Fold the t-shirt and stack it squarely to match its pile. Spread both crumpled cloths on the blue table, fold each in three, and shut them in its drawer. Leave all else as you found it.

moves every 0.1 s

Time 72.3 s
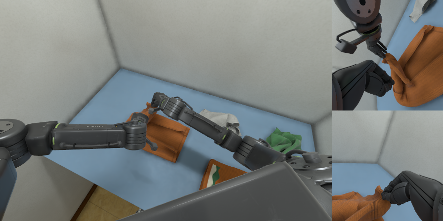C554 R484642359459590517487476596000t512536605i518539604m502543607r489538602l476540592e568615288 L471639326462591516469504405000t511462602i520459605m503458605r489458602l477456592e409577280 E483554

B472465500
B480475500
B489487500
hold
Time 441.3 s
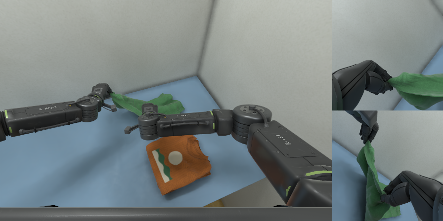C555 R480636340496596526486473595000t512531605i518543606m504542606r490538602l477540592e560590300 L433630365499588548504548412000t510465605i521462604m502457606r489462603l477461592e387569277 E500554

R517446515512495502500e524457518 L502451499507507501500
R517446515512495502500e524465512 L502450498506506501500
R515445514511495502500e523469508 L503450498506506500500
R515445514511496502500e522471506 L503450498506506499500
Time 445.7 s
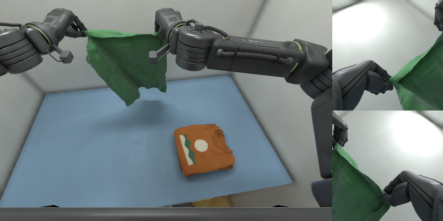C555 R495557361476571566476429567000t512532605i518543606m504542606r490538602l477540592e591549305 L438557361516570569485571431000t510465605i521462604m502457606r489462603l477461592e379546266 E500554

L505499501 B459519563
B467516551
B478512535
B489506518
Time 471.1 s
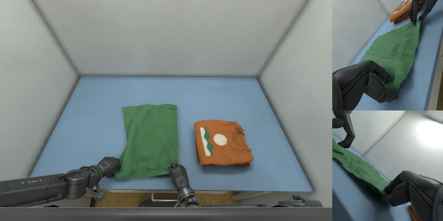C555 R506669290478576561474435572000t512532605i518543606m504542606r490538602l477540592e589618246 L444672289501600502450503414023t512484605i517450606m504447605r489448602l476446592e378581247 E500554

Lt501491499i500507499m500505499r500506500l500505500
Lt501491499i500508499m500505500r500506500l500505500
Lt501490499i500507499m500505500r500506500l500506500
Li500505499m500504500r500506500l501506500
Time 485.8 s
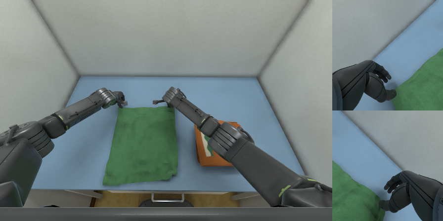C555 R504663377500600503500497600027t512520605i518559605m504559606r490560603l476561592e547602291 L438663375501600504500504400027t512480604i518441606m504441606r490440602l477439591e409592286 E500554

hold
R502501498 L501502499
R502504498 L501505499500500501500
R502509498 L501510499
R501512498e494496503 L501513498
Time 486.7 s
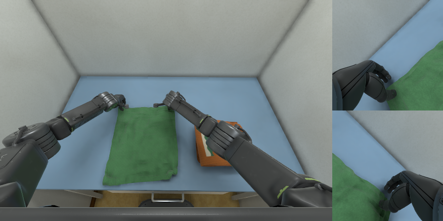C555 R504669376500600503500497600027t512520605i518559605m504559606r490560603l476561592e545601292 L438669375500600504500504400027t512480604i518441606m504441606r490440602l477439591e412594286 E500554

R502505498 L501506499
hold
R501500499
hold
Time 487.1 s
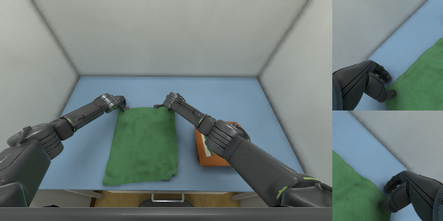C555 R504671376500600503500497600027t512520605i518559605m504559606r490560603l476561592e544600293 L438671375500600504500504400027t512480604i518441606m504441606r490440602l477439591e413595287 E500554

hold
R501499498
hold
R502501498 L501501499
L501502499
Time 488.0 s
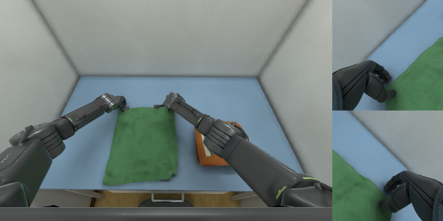C555 R504672377500600503500497600026t512520604i518559605m504559606r490560603l476561592e542600293 L438672375500600503500503400026t512479604i518441606m504441606r490440602l477439591e414595288 E500554

Rt500499500 L500502499t501501501
Lt501502501
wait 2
Rt500504500i500495500m500494500r500494499l500495500 Lt500496500i500506500m500506500r500506500l500505500
R501501498 L501502498
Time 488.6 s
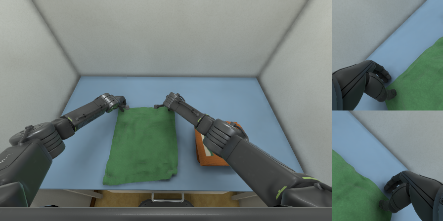C555 R504672377500600503500497600025t512520604i518558605m504558606r490559602l476561592e542599294 L438672375500600503500503400025t513479604i518442606m504442606r490441602l476440591e414595288 E500554

R501501497i500495500m500494500r500494500l500495500 Lt500495500i500506500m500506500r500506500l500505500
R501502497t500504500i500495500m500494499r500495500l500494500 L501503497t500495500i500506500m500506500r500506500l500505500
R501502497i500495500m500494500r500496500l500494500 Li500506500m500506500r500506500l500505500
R501502497t500504500i500495500m500495500r500495500l500494500 L500502497t501496500i500506500m500506500r500506500l501505500
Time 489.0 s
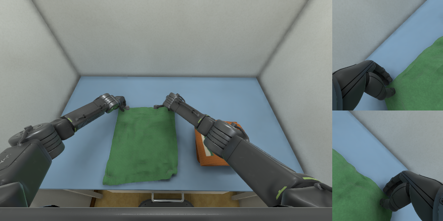C555 R504672377500600503500497600014t512524604i518552605m504550605r490552602l476553592e543600293 L438672375500600503500503400012t512475604i518450606m504450606r490449603l476447592e414595288 E500554

R501502497t501504500i500495500m500495500r500495500l500494500 L500502497t501495500i500507499m500506499r500506500l501505500
Rt501504500i500495500m500494500r500495500l500494500 L500503497t501495500i500507499m500506499r500506500l500505500
R501502497t501504500i500494500r500495500l500494500 Lt500495500i500506499m500507499r500506499l500504500
R501502497t501504500i500494499m500494499r500495500l501494500 L500503497t500494499i500505499r500506499l500505500
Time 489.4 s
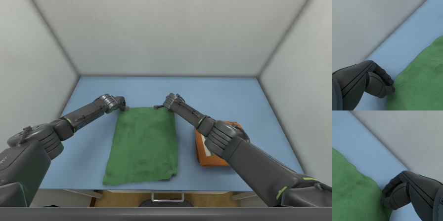C555 R504672376500600503500497600006t512527604i518547606m504544606r490546602l476546592e544600293 L438672374500600503500503400002t513471605i518458605m504456606r490457603l477453592e413595287 E500554

R501502497t500505500i500493499m500494499r500495500l501494499 L500503497t500494499i500504499m500506499r500505500l500505500
R501502497t500506500i500493498m500494499r500495500 L500503497t500494500m500504500l500505500
Rt500505500r500495500 L500503497i500503499l500505500
R501503497500501501500t501507498i499497499m500496498 Lt500494498i499502499m500501499
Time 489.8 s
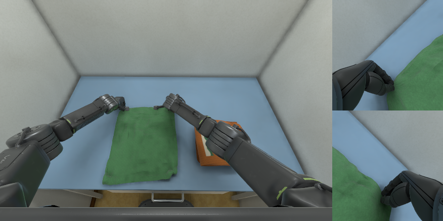C555 R504671376500600504500496600000t512529605i518541605m503542607r490540602l477540591e544601293 L438672374500600503500503400000t513468605i518459605m504461606r490461603l476458592e413595287 E500554

Rt501512496i499495498m501494497 Lt501489496i499506498m500504498
R501502498t502517494i498492497m501493496 Lt501485494i499508497m500505498
R501502498500500500500
Lm501504498
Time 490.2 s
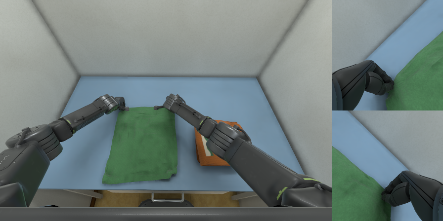C555 R504672375500600504500496600000t512535603i517540605m504538605r490538602l477540591e545601292 L438672374500600503500503400000t512465604i519460605m503463605r490461603l476461592e412595286 E500554

Ri500493497 Lt502486495
hold
L501503498
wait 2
R501497497501500500500 L501499496501500500500
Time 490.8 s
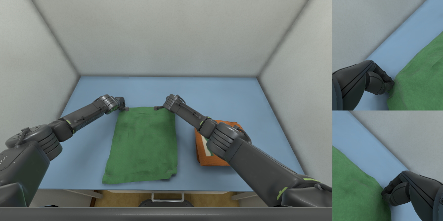C555 R504672375500600504500496600000t512536603i518541605m504538604r490538602l477540591e545602292 L438672374500600503500503400000t511463604i519461605m504462605r490461603l477461592e412595286 E500554

R501493494502500500500 L501495494502500500500
R501487491504500500500 L501489490504500500500
R501481488505500500500 L502483488505500500500
R502478487506500500500 L502479486506500500500
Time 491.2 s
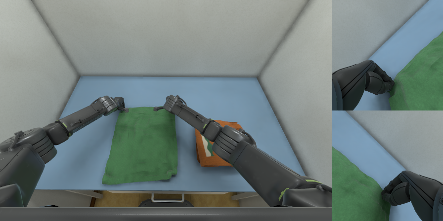C555 R504669373500600507500493600000t512537603i518542605m504537604r490538602l477540591e551604289 L439669371500600506500506400000t512462603i519461605m504462605r490461603l477461592e409596282 E500554

R502478486505500500500 L502478486506500500500m500504498
R502481488505500500500 L501481488506500500500
R501485490504500500500 L501485491
R501490494i499493497m500501499r500504500l500504500 L501490494503500500500i498507497
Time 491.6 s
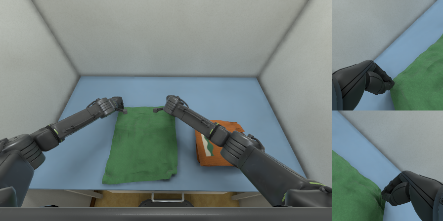C555 R505663369500599513500487599000t512537603i518542605m504537604r490538602l477540591e557607287 L439663368500599513500513401000t512461603i519461605m503462605r490461603l477461592e403595278 E500554

hold
Rt501501500i499497499m500503501 Lt501503501i499498501m500496500r500496500l500496500
Rt500499500i499498499
Lt500503501i499498501
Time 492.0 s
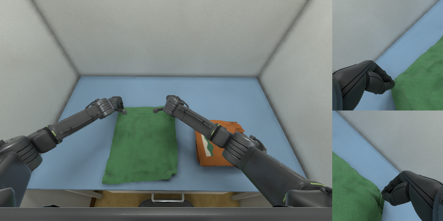C555 R505661369500599514500486599000t513537603i518543606m504540605r490542602l477544591e558607286 L439662367500599514500514401000t512462604i519459605m503461605r490460602l477459592e402595277 E500554

Lt500501500i499501500
Lt500500499i500502499
Lm499499500
Lt500499499
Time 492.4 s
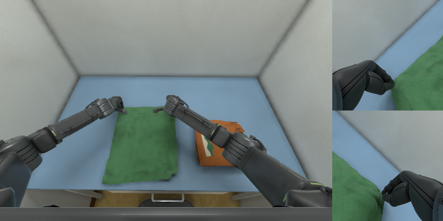C555 R505661369500599514500486599000t513536603i518543605m504540605r490542602l477544591e558607286 L439662367500599514500514401000t512462603i519457605m503459605r490458603l476457592e402595277 E500554

R501500500t500498500i500499500m499503500r500502500l499502501 Lt500502500i499500500m499497501r500498500l500498500
R500501500499500500500t500489501i501510502m499510501r500507500l497510502 L501500500499500500500t500512502i501491502m499491502r500493500l499490501
R500502502498500500500t499480501i501517501m500518501r500521500l498517501 L502502501497500500500t500523502i501480502m499480502r499480500l499482501
R499503503496500501500t500479501i500522500m500520501r500523500l500518500 L502503503496500500500t501525501i501476501m500480501r500478500l500481500
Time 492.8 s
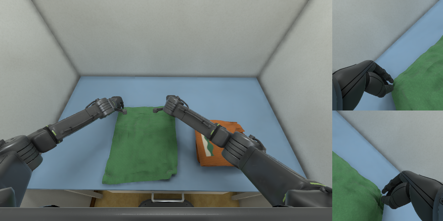C555 R505662369500599513500487599010t512527604i519550607m503549606r489549602l475553593e557607287 L439662367500599513500513401009t511471604i519450607m502450606r490450603l475448593e402595278 E500554

R498504504495500501500i499516499m501513500 L502504504495500500500i499485499m501487499
R498505504495500501500m500511500l501509499 L502504505495500500500t500508500i498492498m501491499l501491499
R498505504495500500500t500498500i499503499l501505499 L502504505495500500500m501495499
R499505504495500500500 L502505505494500500500t501500500i499499499
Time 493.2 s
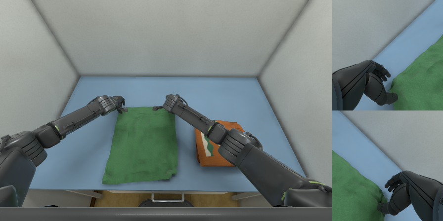C555 R504664371500600507500493600040t512512605i518566606m503565606r490567602l476567592e554605289 L439664369500600507500507400041t512488604i518434606m503435606r490434602l476433592e405594280 E500554

R498505504495500500500 L502504505494500500500
R498505505495500500500 L502504506494500501500
R499505505495500500500 L502504505495500501500
R499504503496500500500 L501503504
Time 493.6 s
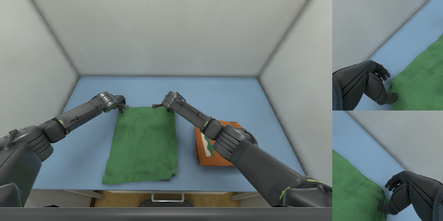C555 R503666372500600501500499600041t512513605i518566605m503566606r490567602l477568592e550603291 L440666371500600501500501400042t513488604i518434605m503434605r490434602l476432592e408594284 E500554

R500502502497500500500 L502501502498500500500
L501500500
hold
hold
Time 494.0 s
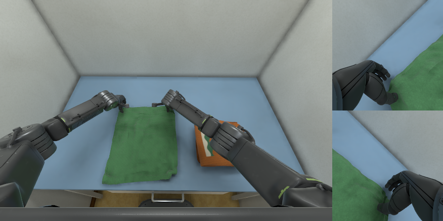C555 R503666373500600499500501600041t512513605i518566605m503566606r490567602l477568592e548602292 L440666371500600499500499400042t513488604i518434605m503434605r490434602l476432592e410593285 E500554

hold
R501502498 L501502498
R501505498 L501504498
R501508497501500500500 L501508497
R501509497 L501509496
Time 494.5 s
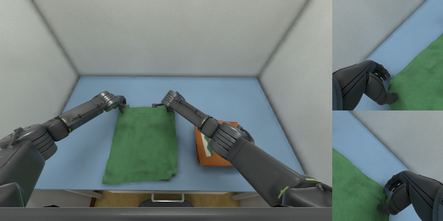C555 R503668373500600499500501600041t512513605i518566605m503566606r490567602l477568592e547602292 L440668371500600499500499400042t513488604i518434605m503434605r490434602l476432592e410594285 E500554

R501509497 L501510496
R501508497 L501508496
R501505498 L501505498
L501502498
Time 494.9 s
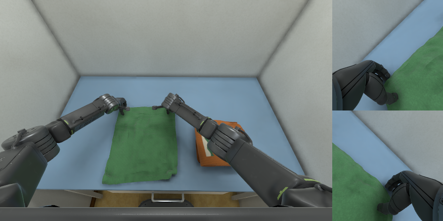C555 R503671372500600499500501600041t512513605i518566605m503566606r490567602l477568592e546602291 L440671370500600499500499400042t513488604i518434605m503434605r490434602l476432592e411595285 E500554

L501500499
hold
R501499498
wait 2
R501500499 L501500499
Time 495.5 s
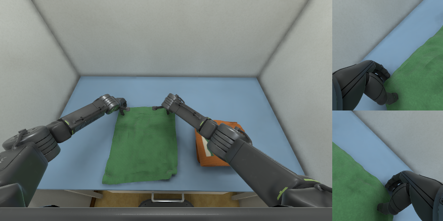C555 R503671372500600499500501600041t512513605i518566605m503566606r490567602l477568592e546602291 L440671370500600499500499400042t513488604i518434605m503434605r490434602l476432592e411596285 E500554

R501501499 L501501499
R501501499 L501503499
R501501499 L501503498
Rm500500499 L501504498
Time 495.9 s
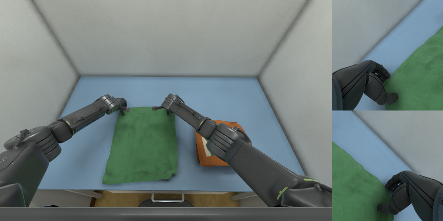C555 R503672372500600500500500600041t512513605i518566605m503566606r490567602l477568592e545602291 L440672371500600499500499400042t513488604i518434605m503434605r490434602l476432592e412596285 E500554

R501502499 L501504498
L501504498500500500500
R501502499
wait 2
R501502498t500505500i500495500m500496500r500495500l500495500 Lt500495500i500505500m500505500r500505500l500505500
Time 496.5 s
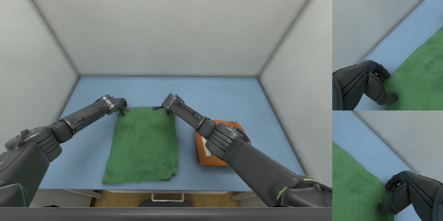C555 R503672373500600499500501600041t512513604i518566605m503566605r490567602l477568592e544602292 L440672371500600500500500400042t513488604i518434605m503434605r490434602l476432592e412596286 E500554

L501504497
R501502497m500496500r500495500l500495500 L501503496r500505500l501505500
R501503496t500505500i500495500m500496500r500495500l500495500 Lt500496500i500505500m500505500r500506500l501505500
Ri500495500m500496500r500495500l500495500 L500504496t500496500i500505500m500505500r500506500l500505500
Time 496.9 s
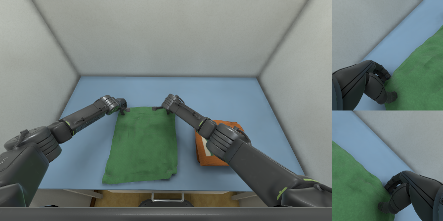C555 R503672372500600499500501600033t512516605i517561605m503562605r490561602l477562592e545602292 L440672371500600500500500400034t512484604i518436605m503439605r490439603l477438592e412596285 E500554

R501502496t500505500i500495500m500496500r500495500l500495500 L500504496i500505500r500506500l500505500
Rt501505500i500494500m500496501r500495500l500495500 L500504495t500496500i500505500m500505500r500506500l500505500
R501503496t501505500i500494500m500496501r500495500l500495500 L500504495i500506500m500505500r500506500l500505500
R501503496t500505500i500494500m500495500r500494500l500495500 L500504495t500496500m500505500r500506500l500505500
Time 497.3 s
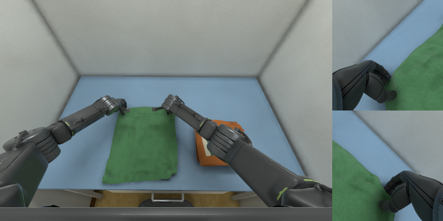C555 R503672372500600499500501600024t512519605i517556606m503557606r490555602l477556592e546603291 L440672370500600500500500400027t512481604i518439606m503445605r490447603l477444592e411596285 E500554

R501503496t500506500i500494500m500494500r500494500l500495500 L500504495t500496500i500507499m500505500r500506500l500505500
R502502496t501506500i500494500m500494500r500494500l500495500 L500504494t500496500i500507499m500505500r500506499l500505500
R501503496t501506500i500494500m500495500r500494500l500495500 Lt500496500i500507499m500505500r500506499l500505500
R501503497t500506500i500493500m500494500r500494500l500495500 L500504496t500496500i500505500m500505500r500506500l500505500
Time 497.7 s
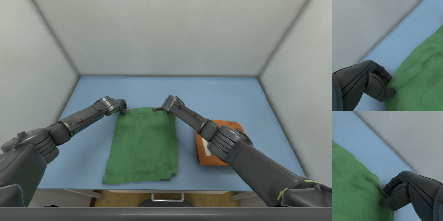C555 R503672371500600499500501600013t513524605i518549606m503550606r490548603l477550592e547604291 L440672369500600500500500400016t513477604i518445605m503451605r490454602l477450592e410596284 E500554

Rt500506500i500493500m500494500r500494500l500495500 Li500504500m500505500l500506500
Rt500507500i500492499m500494500r500494500l500495500 Lt500496500i500504500m500505500r500505500l500506500
Rt500509499i500491497m500494499r500494500l500495500 Li500505500m500505500r500504500l500506500
Rt500504499m500494499l500495500 Lt500495500i500505500m500505500
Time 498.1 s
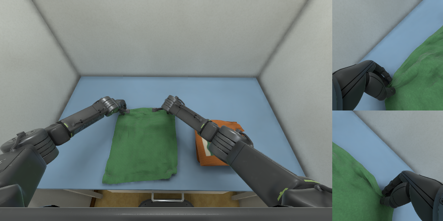C555 R503672371500600500500500600005t512526606i518543606m503544606r489541603l477544592e547604291 L440672369500600500500500400009t513475604i518449605m503456605r490460602l476457592e410596284 E500554

Rt501507498i500498499m500497499 Lt500495500i500505500m500505500l501503500
R502503499t501513497i499497499 Lt500495500i500506500m500505500
Rt502518495i499495498m501498498 Lt500494500i500507500
Rt502521493i499493497m501497497 Lt500494500i500508499
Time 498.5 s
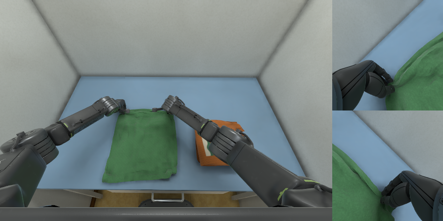C555 R503672371500600500500500600001t512528606i518542605m503542605r489538603l477540592e547604291 L440672369500600500500500400002t513471605i518452607m503461606r490461603l477460592e410596284 E500554

Ri499492497m500496498 Lt500493500i500509498
R501503499m500496498 Lt500494499i499505499m501502499
Lt501488496i499508497m501504498
Rt502518494 L500505498t502483494i498511496m501505497
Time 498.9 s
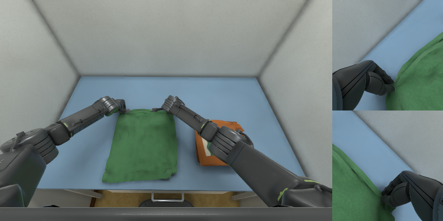C555 R503672371500600500500500600000t512529605i518541605m503542605r489538603l477540592e547604291 L440672369500600500500500400000t513470606i518456606m503460606r490461603l477460592e410596284 E500554

Lt502482493i499511496m501506497
R501502498500500500500
R501500497501500500500 L500502496501500500500
R501496495503500500500 L501498494503500500500
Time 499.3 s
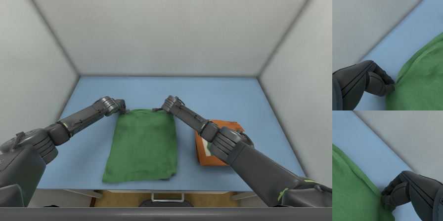C555 R503672370500600500500500600000t512530605i518542605m503542605r489538603l477540592e547604290 L440672368500600500500500400000t513470605i519458606m504460606r490461603l477460592e410596284 E500554

R502491492505500500500 L501493491505500500500
R502486490507500500500 L501488489507500500500
R502483487508500500500m500495498 L501483487508500500500
R501483487508500500500 L500482487508500500500
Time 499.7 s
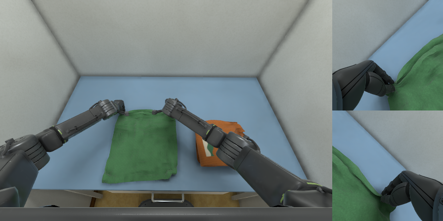C555 R503667367500600507500493600000t512530605i518542605m503542605r489538603l477540592e553607286 L440668365500600507500507400000t513470605i519458606m504460607r490461603l477460592e405597279 E500554

R502485489507500500500 L501484489507500500500
R501488492506500500500i499491496 L501487492506500500500
R501492495 L501492495
Rt502518494
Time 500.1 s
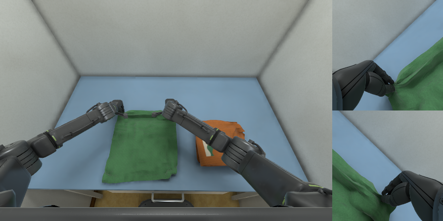C555 R503664365500599514500486599000t512531605i517543606m503541605r489538603l477540592e557610284 L440664363500599513500513401000t513470605i519458606m504460607r490461603l477460592e402597275 E500554

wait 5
L501500499
hold
hold
hold
R501497497502500500500 L500497496501500500500
R501495494503500500500 L500494494503500500500
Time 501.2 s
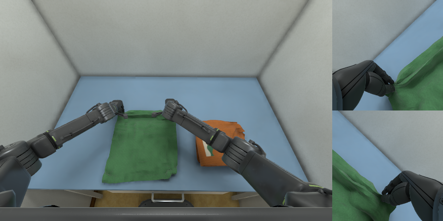C555 R503664365500599514500486599000t512531605i517544606m503541605r489538603l477540592e558610284 L440664363500599514500514401000t513470605i519458606m504460607r490461603l477460592e401597274 E500554

R502492490505500500500 L500490490505500500500
R502489486506500500500 L501488486507500500500
R502487481508500500500 L501486481509501500500
R502487478510500500500 L501486478510501500500
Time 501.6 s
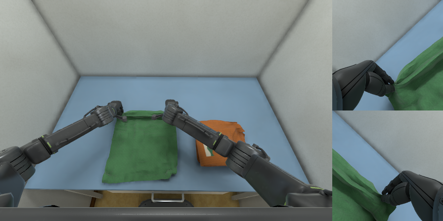C555 R504661361500598520500480598000t512532605i517544606m503541605r489538603l477540592e561612280 L440661359500598520500520402000t513470605i519458606m504460607r490461603l477460592e398598269 E500554

R501489475512500500500 L501488475511500500500
R502492474512500500500e515510481 L501491474512500500500
R501496473512500500500e514509481 L502495473513500500500e492506472
R502500472512500500500 L501499472513500500500
